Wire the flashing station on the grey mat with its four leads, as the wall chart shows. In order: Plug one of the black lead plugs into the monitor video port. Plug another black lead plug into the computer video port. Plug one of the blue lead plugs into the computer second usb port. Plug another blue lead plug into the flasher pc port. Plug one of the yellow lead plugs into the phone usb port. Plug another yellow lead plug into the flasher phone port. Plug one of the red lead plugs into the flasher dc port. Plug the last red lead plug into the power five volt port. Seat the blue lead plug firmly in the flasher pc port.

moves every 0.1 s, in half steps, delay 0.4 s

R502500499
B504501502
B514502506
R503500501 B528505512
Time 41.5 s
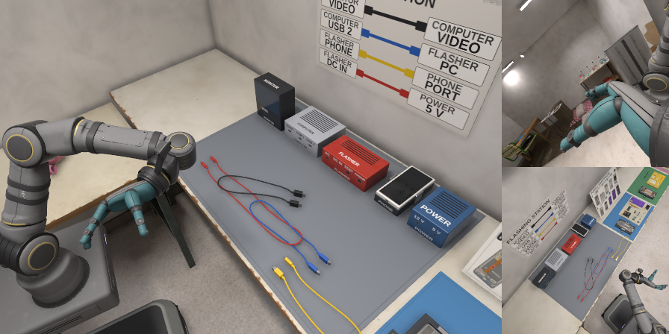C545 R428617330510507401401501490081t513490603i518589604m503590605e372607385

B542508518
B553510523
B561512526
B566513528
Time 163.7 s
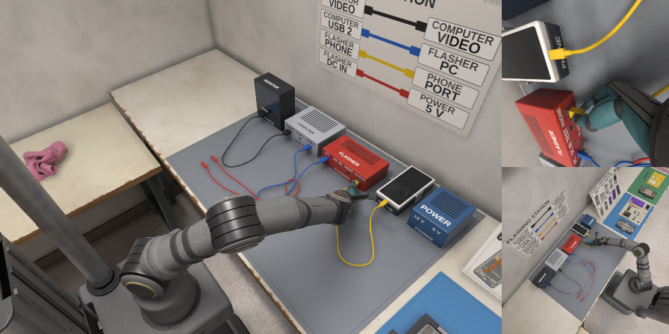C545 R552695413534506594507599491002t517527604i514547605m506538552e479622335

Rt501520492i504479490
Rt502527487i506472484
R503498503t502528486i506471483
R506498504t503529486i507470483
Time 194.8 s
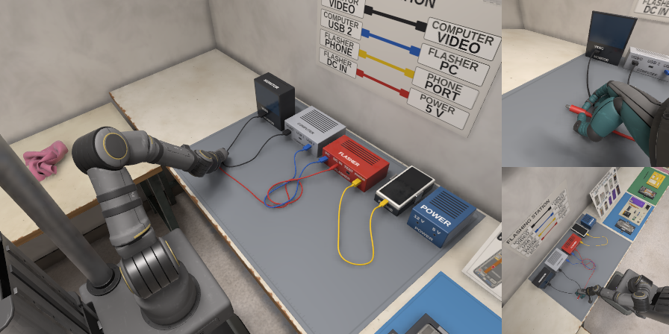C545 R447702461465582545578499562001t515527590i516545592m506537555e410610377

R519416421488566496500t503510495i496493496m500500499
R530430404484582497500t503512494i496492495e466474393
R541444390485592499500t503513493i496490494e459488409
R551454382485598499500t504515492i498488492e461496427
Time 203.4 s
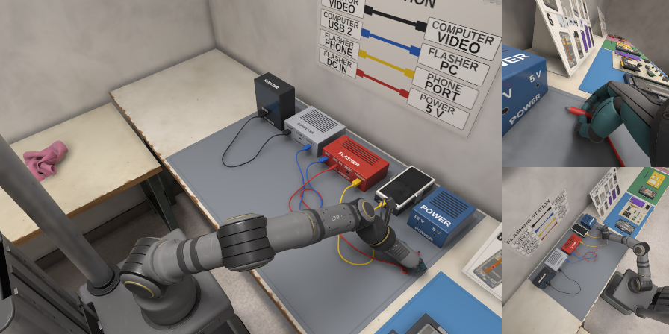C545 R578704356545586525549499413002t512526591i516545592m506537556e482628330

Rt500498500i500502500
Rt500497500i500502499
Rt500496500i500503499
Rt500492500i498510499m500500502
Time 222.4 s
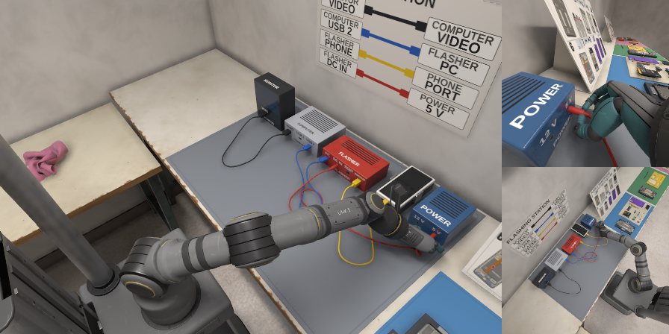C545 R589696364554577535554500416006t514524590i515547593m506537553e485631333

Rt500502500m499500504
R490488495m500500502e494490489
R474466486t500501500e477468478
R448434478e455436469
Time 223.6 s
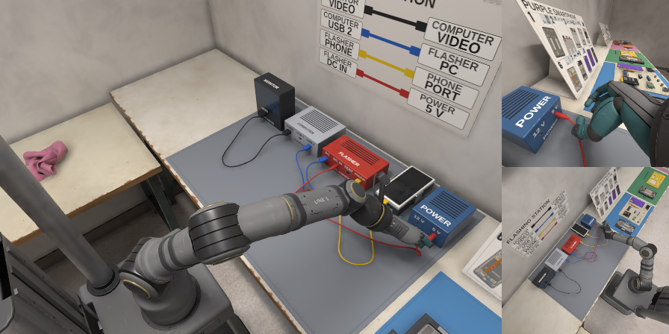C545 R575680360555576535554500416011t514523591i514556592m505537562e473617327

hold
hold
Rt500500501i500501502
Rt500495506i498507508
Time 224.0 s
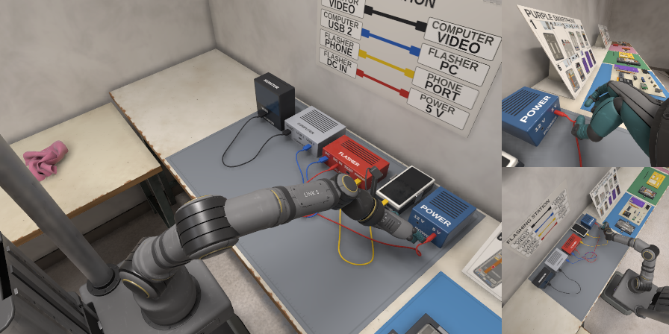C545 R572677361554577535554500416011t514523591i514556592m505537562e468612328

Rt500483513i498519513
Rt500474512i499526510
Rt501474506i501522503
Rt499482500i501512499
Rt498491499i500506499
hold
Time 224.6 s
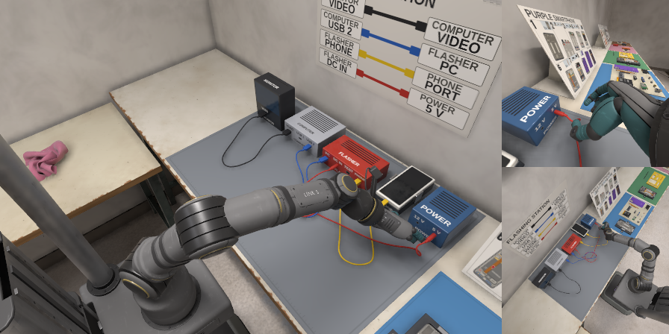C545 R571677361554577535554500416029t515512601i512571604m505537562e468612328

hold
R478496527t500511501i500496501
R455492559i500490501
R424488602497500503500t500512501i500488501
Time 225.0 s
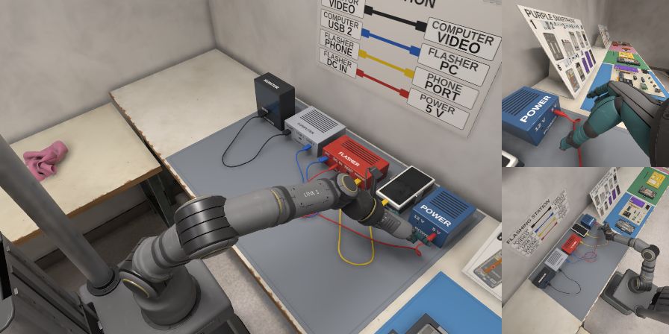C545 R571677361554577535554500416060t513490603i513589604m505537562e468612328

R405488632496500506500t500512500i500491499e485482548
R396490654496500508500t500512500i500492499e494490555
R393492664496500508500t500512500i500490500e507500561
R395494669496500508500t500511500i500488500e517510570
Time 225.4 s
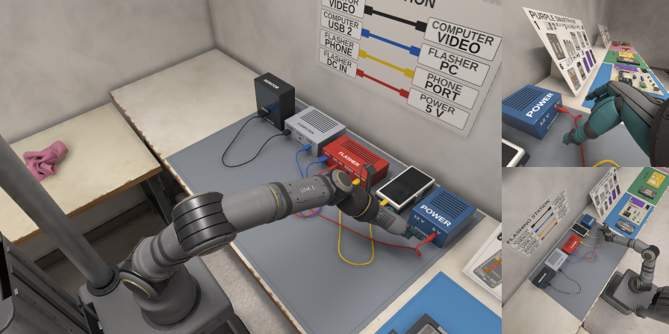C545 R568676366554577535554500416046t513499605i513580606m505537562e467611329

R396498673496500508500t500502500i500496500e523522583
R399502674496500508500t500512498i501487498m500500498e527534594
R401510675496500508500t500501500i500496500m500500501e529548606
R406518676496502508500t500503500i500496500m500500501e526560620
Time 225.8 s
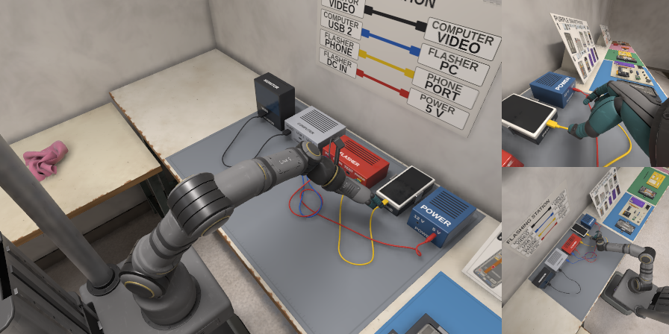C545 R555675385552579533554500416029t513511605i513569605m505537562e466609337

R413526673496502508500t501513497i501487497m500500499e519574631
R430534648496500508500t500499500i500501500m499500500
R450538616496500506500m500500501
R472530570t499493501m500500501
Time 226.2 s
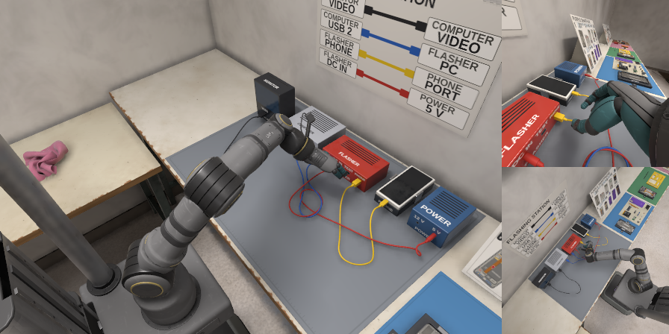C545 R539675414549581531554500416015t513520604i513558605m506537562e470613350

hold
R496506512
hold
hold
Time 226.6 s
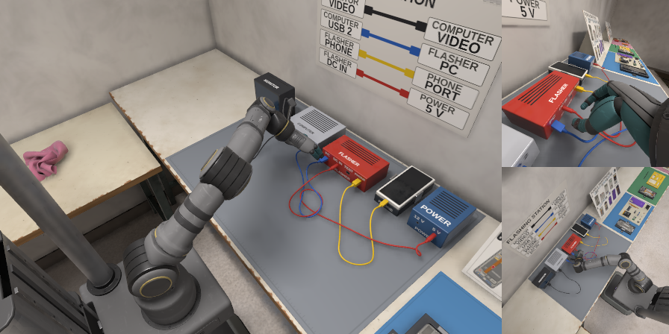C545 R529680436546584529553500415014t513521604i513557605m505537562e472624368

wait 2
R510504503500502500500
R520510508500504500500
R529524511500508500500
R532536512502510499500
R529548511502512499500
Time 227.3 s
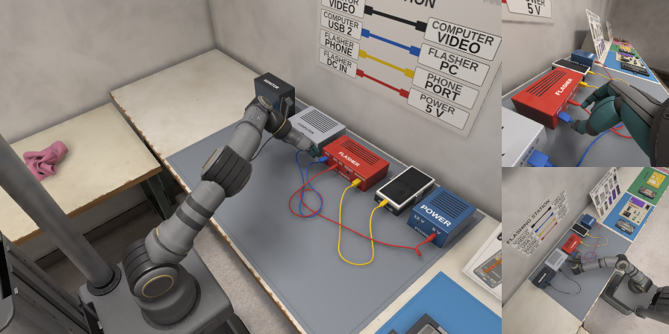C545 R527681439546584529554499416016t513519604i513559605m505537562e472627372

R524554508502510499500
R517548505500508500500
R510540503500506500500
R504524501
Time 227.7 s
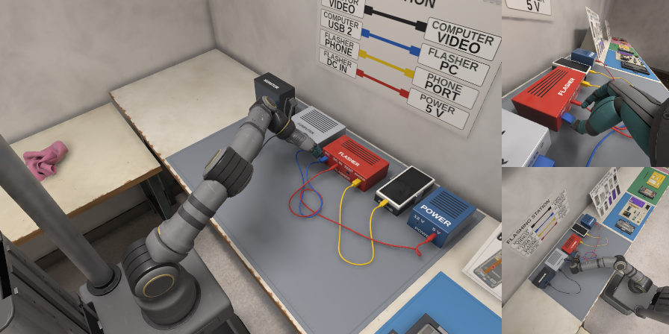C545 R530683440547584527552499414016t513519604i513559605m505537562e472631375

hold
R500504500
hold
hold
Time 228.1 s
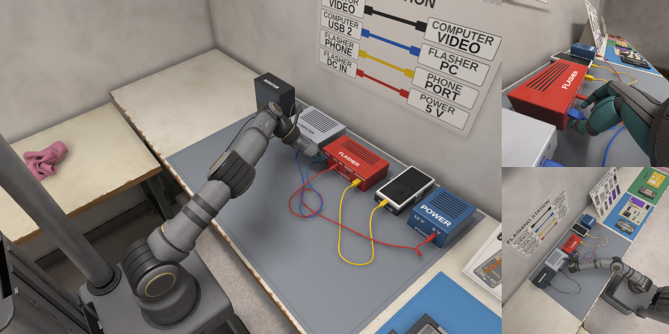C545 R534691442548584525547500412016t513519604i513559605m505537562e473637379

Rt500502500i499498500
Rt500505500i499496500
Ri500496500
Rt500504500i500496500
Rt500503500i500496500
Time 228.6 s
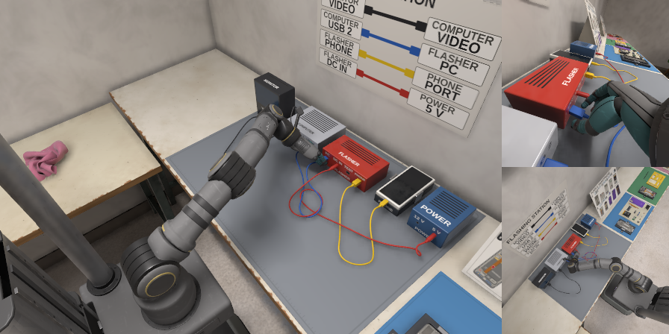C545 R534693442548584525546500411016t513519604i513559605m505537562e473638380

Rt500503500i500496500
Rt500503500i501495500
Rt500503500i500501500
Rt500500501i500499500
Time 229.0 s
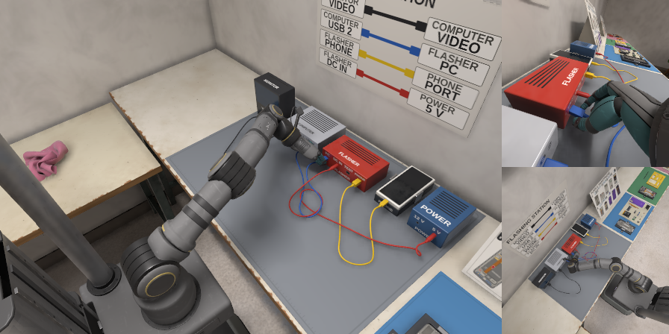C545 R534693442548584525546500411009t513524604i513555605m505537562e473638380

Rt500505499i501493498
Rt501511496i502486495m500500497
Rt502515494i503483494
hold
Rt501515495m500500497
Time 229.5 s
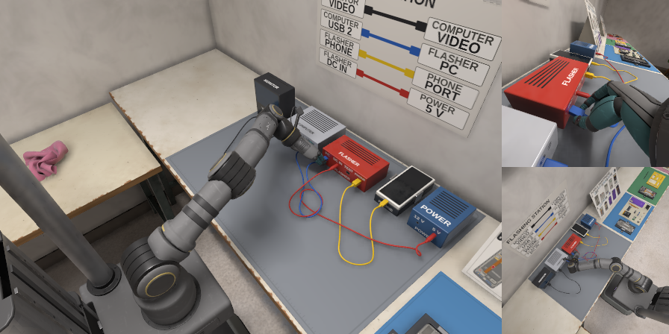C545 R534693442548584525546500411006t513526605i513553606m505537562e473638380

Ri502484494
Rm500500497
hold
Rm500500497
hold
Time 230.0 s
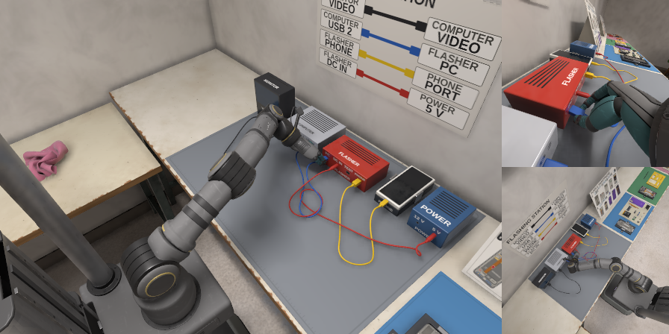C545 R534693442548584525546500411003t513528604i514551605m505537559e473638380

Rt502518493i504481492m500500498
R501498497500494500500t503527487i505472486m500501498
R503498497500490500500t503528487i503470484
R506498500500484500500t503527487i499470483
R506500498500484500500t505527486
R506500498500486500500
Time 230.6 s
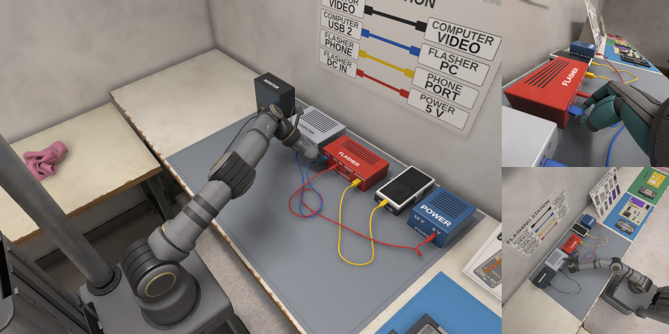C545 R534693442548584524546499411003t513528604i516551605m506537554e473638380

R506500498500490500500
R508498499
R509498501500496500500
hold
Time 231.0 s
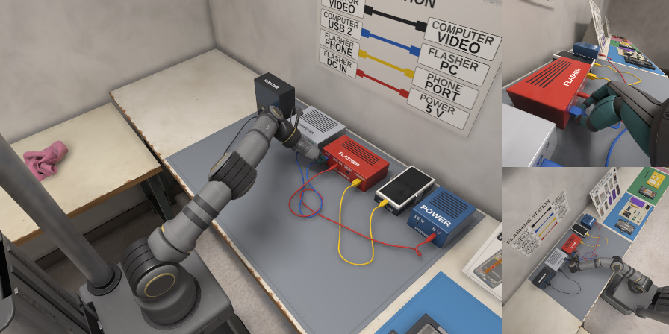C545 R534693442547584527550499413003t512529604i514551605m506538553e474636378

R510500503
hold
hold
hold
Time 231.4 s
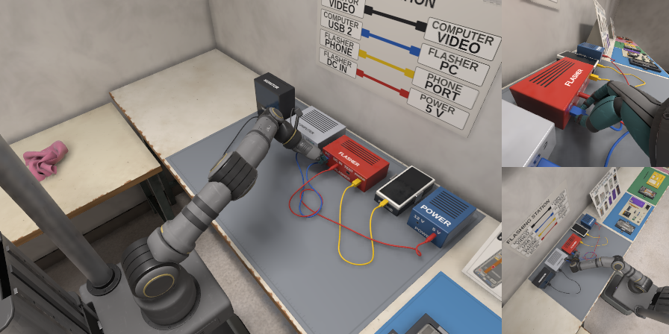C545 R535693441546584529555499416003t512529603i514551605m506538553e474635376

Rt509527487
hold
hold
hold
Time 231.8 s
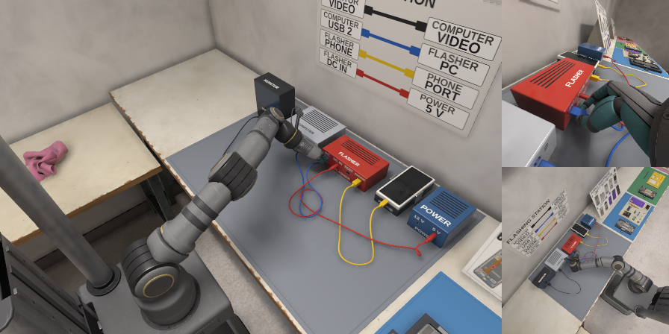C545 R535693441545584529555499416002t510529603i514551605m506538553e474635376

R499500498
R494500496e505496490
R494500494
hold
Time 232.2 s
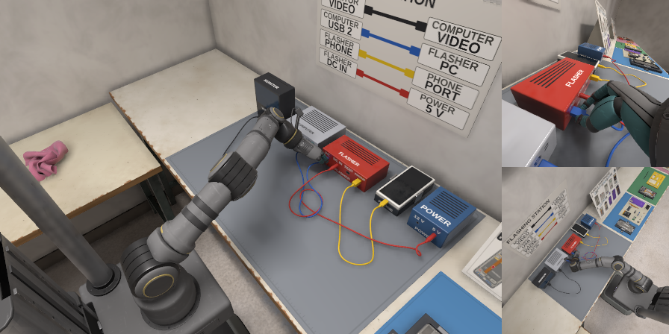C545 R535693442545584529555499417003t511529603i514551605m506538553e474635376

hold
hold
hold
hold
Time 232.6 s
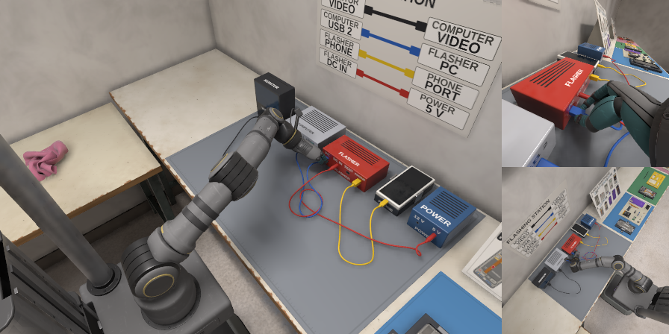C545 R535693441545584529555499417003t513529604i514551605m506538553e475634376

hold
Rt502515495i502484494
Rt499500500i500499500
Rt500499500i500501500
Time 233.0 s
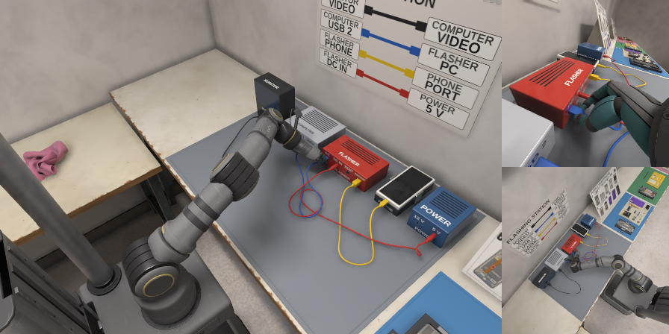C545 R534694441545584529555499417003t514528604i514550605m506538553e475634375

Rt500499500i500501500
R499498498t500499499i500502499
Rt500498500i500502500
Rt500494500i500506500m500499503
Rt499495500i499504500m500500505
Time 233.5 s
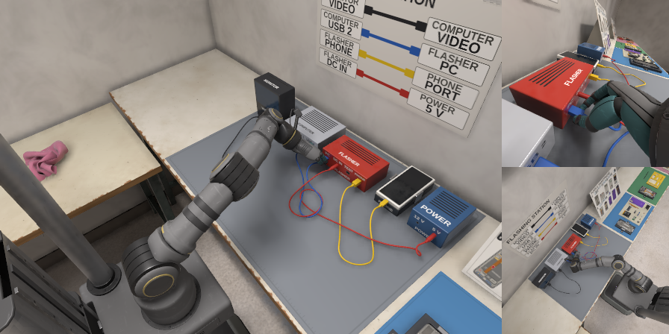C545 R534693441545584529555499417006t514526604i514552606m506538553e475634375

Rt499497500i499503500m500500505
Rm500500505
Rm500500502
Rm500500502
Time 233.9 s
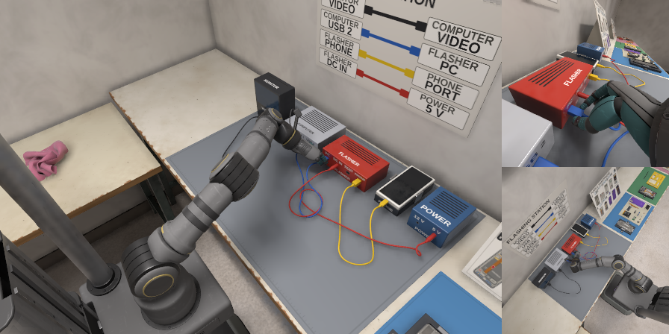C545 R534693441545584529555499417010t514524604i514555605m506538553e475634375

R494486494m500500502
R479462484
R459430468
R437402448m500500501
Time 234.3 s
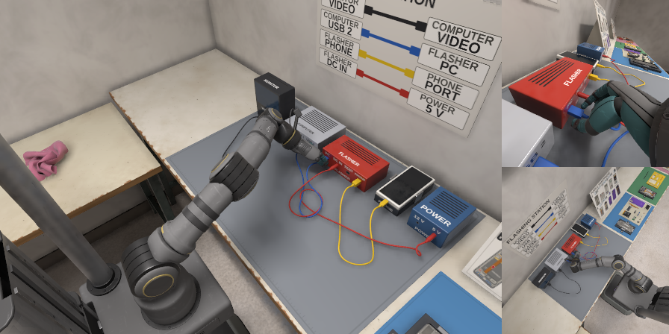C545 R534693441545584529555499417014t513521604i513558605m506537559e475634375

R421386433e464398422
R408382420e449392412
R399386413e433396407
R393392409e411398406
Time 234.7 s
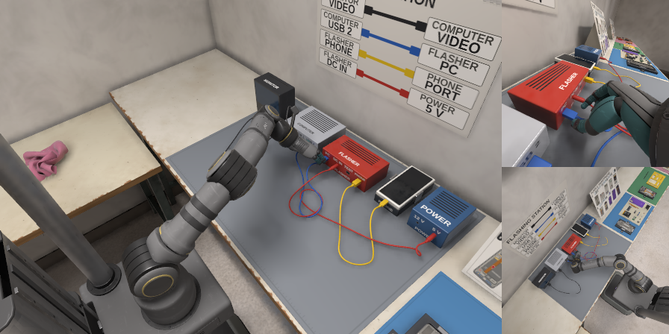C545 R532689440545584530555500417014t513521604i513558605m506537561e474631373

R397406414498500501500e402410416
R412424427
R437450448
R464472470
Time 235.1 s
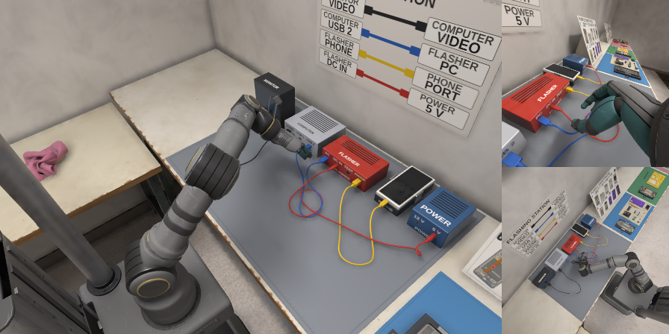C545 R517670428546584530555500417014t513521604i513558605m506537562e468615361

hold
hold
hold
hold
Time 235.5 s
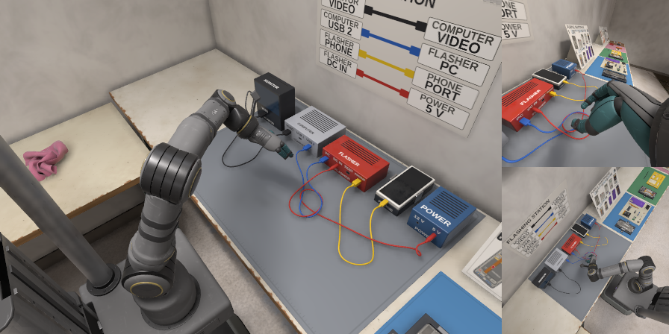C545 R505659417546584531555500417014t513521604i513558605m506537562e453602350

hold
hold
hold
hold
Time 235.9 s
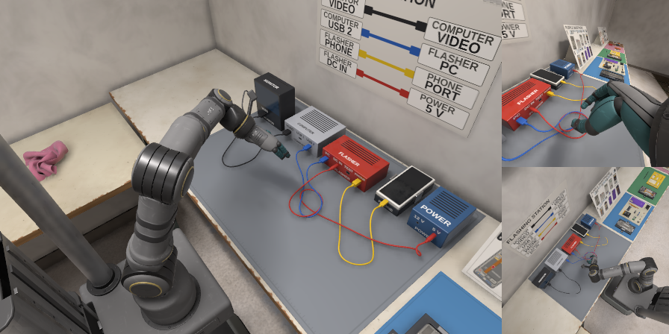C545 R503658416545584530555500417014t513521604i513558605m506537562e450601348

hold
hold
hold
hold
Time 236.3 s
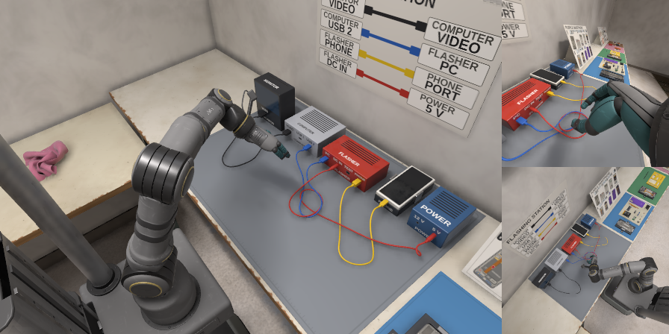C545 R503658416545584530555500417014t513521604i513558605m506537562e450601349

hold
hold
hold
hold
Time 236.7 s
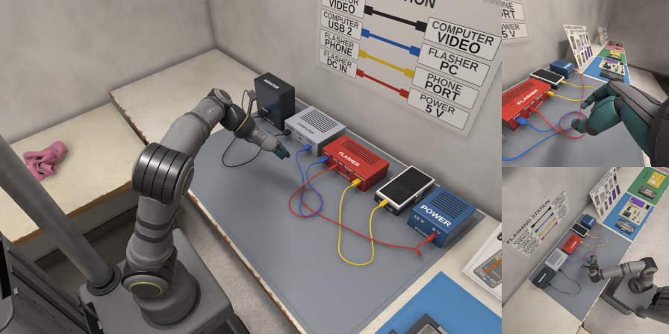C545 R503658416545584530555500417014t513521604i513558605m506537562e450601349

done
